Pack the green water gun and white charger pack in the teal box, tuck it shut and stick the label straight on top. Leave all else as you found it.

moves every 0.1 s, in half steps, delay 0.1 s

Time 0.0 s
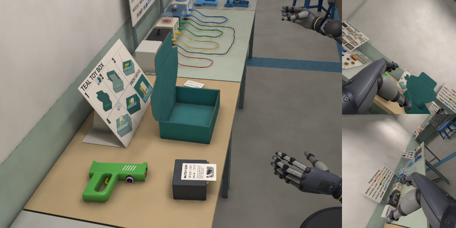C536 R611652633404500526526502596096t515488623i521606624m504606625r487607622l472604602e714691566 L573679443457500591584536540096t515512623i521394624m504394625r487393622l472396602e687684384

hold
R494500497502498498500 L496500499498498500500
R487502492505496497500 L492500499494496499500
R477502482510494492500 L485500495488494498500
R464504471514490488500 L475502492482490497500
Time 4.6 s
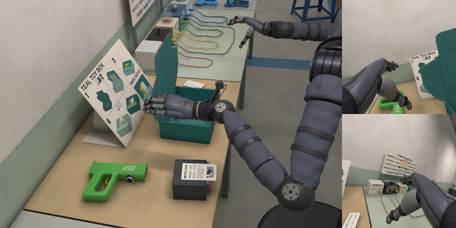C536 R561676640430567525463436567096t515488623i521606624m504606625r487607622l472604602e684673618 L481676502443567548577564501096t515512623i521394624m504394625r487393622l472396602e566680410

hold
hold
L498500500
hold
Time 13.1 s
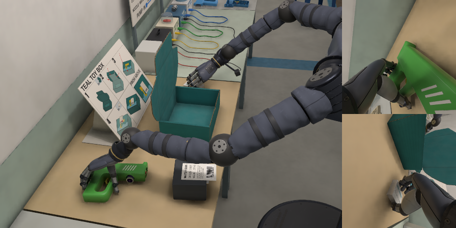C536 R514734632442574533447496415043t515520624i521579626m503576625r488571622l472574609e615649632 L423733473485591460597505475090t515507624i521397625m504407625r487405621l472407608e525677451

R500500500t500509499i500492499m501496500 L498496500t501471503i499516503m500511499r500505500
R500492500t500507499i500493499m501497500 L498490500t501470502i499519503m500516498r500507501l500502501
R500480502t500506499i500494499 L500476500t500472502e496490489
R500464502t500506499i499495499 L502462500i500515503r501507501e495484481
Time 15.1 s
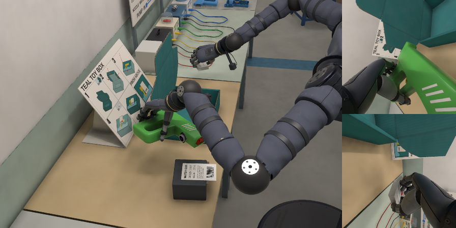C536 R524710639487574565401497484044t515518624i521578625m504575625r488570622l472573609e622639636 L475688496460590483549505413085t515503625i521400626m504407626r487406622l472407608e536663412

R519478505502538500500 L572468553502536498500t497472502r501506500
R522482504500538498500 L568482563502536498500
R517482505500534500500 L562492574500536498500
R515486505500528500500 L557500581500536498500
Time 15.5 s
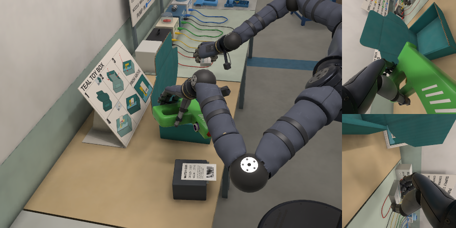C536 R529705640507574566401496514044t515518624i521578625m504575625r488570622l472573609e618638634 L492683510457590496521505402085t514504625i521400626m504407626r487406622l472407608e533663414

R511490504500522500500 L550508586500534498500
R508492501502514500500 L544510587500532498500
L533516587500530498500t500472503i499515503
R502500500500502498500 L521522589500526500500
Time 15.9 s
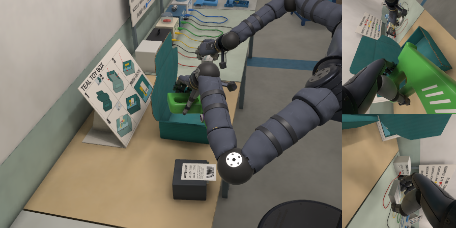C536 R531704640514574566403496525044t515518624i521578625m504575625r488570622l472573609e617638633 L501685529458591506497505400086t514505625i521399626m504408626r488406622l472407608e528669429

L512528594500522500500
L506530594500520500500t500469503m501513499
L501532596502520498500
L502532594502520500500
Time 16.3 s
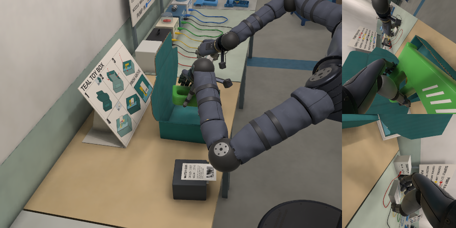C536 R531704641515574565403497525044t515518624i521578625m504575625r488570622l472573609e616638633 L502692549459591512481505402088t514506625i521398626m504407626r488406621l472407608e524675446

L502532594500520500500
L500530591500520500500
L499528583502518500500
L500524571502516500500t501471503m501514499r500506501
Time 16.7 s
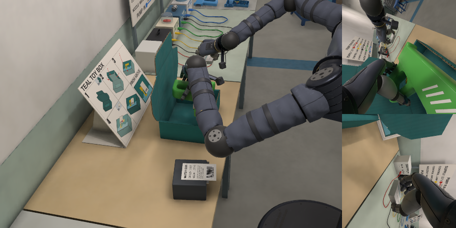C536 R531704641515574565403497525044t515518624i521578625m504575625r488570622l472573609e616638633 L502698567461591517468504405087t514505625i521398626m504407626r488406621l472407608e524677460

R500498498 L501516549500512500500
L501510531500506500500
L500504514
hold
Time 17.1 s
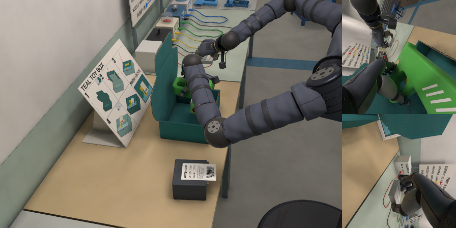C536 R531704641515574565403497525044t515518624i521578625m504575625r488570622l472573609e616638633 L502702577462590520462505408088t515506625i521398626m504408626r487407622l472407608e524677471

L500498498
hold
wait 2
L500506500
L498516502500502500500
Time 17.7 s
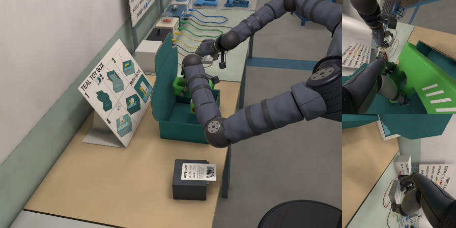C536 R531704641515574565403497525044t515518624i521578625m504575625r488570622l472573609e616638633 L502702577462590521462505408088t515506625i521398626m504408626r487407622l472407608e525677471

L496532501
L494546501t499471503i499516503r500505500
L496562501
L498568502
